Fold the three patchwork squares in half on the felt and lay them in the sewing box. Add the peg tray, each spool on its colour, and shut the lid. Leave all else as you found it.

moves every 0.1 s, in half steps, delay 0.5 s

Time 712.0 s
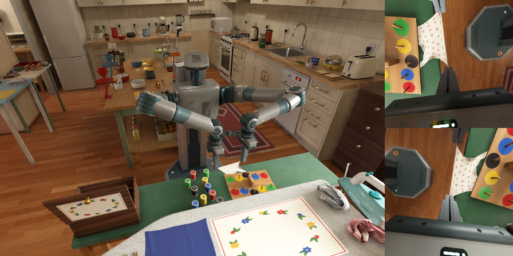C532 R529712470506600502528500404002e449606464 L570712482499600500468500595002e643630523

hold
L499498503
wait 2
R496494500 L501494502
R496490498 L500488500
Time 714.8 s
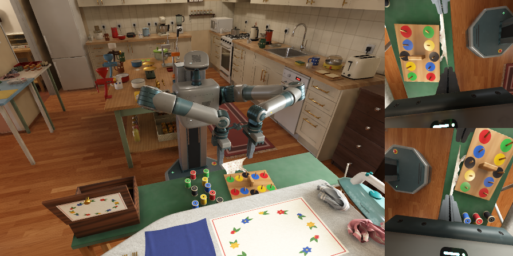C532 R533694459501600500528500404002e451601467 L574694468499600500471499596002e640622522

R497472495 L501474497e493486500
R495468496 L500470500e491482501
R496464498e505484511 L501464502
R494460499 L504460502
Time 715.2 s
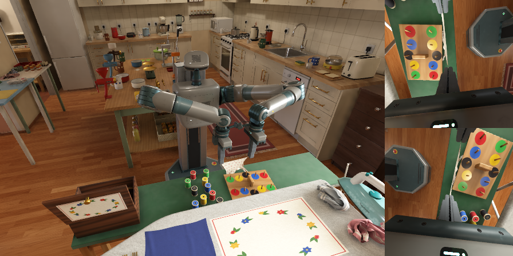C532 R533691456501600500528500404002e451600467 L574691466499600500471499596002e639621522

R494460499 L504458502
R492462498 L504460502
R492468498 L504468502
R493476500 L504476502
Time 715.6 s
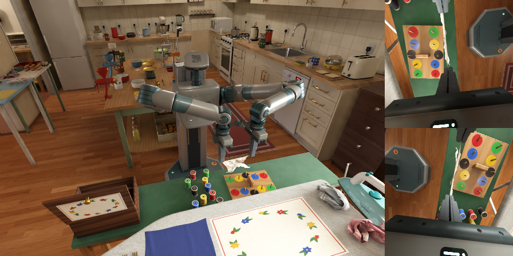C532 R534687455501600500528500404002e451599468 L575687465499600500471500596002e638619522

R494484499
L501490502
hold
hold
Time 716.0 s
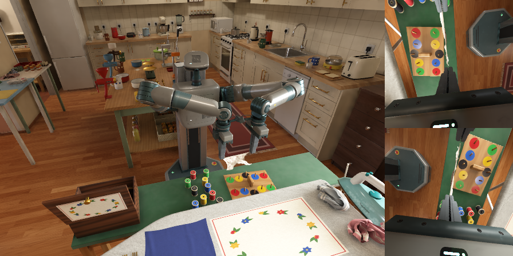C532 R533681455501600500528500404002e450596470 L575681465499600500471500596002e637616523

hold
hold
B500501500
B502507500
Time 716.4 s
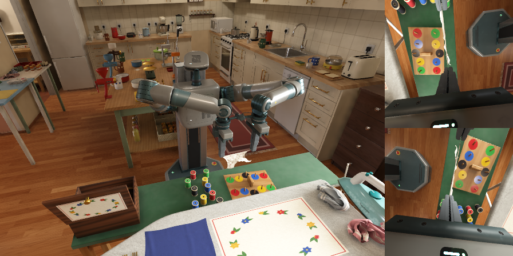C532 R533678455501600500528500404002e450595471 L575678465499600500471500596002e637615524

B506519500
B511532500
L511502502 B515543500
B517551501
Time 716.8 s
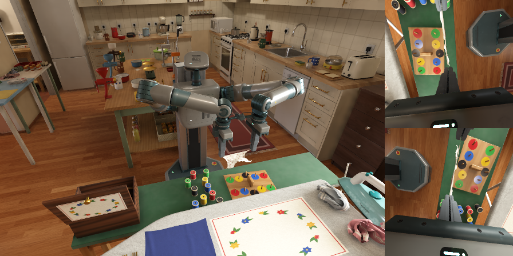C532 R533678455501600500528500404002e450595471 L575678465499600500471500596002e637615524

B519557501
B520561501
B520561500
B519558500
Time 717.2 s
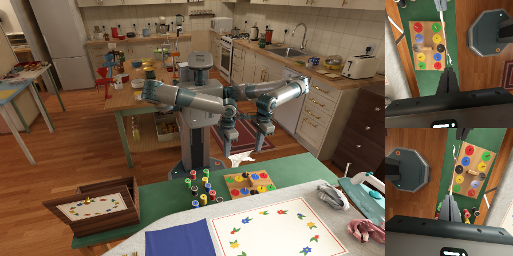C532 R542678454502600500528499404002e457595470 L584678464500600500471500596002e644615523

R494498502 B517552501
B514544501
B511534500
B508522500
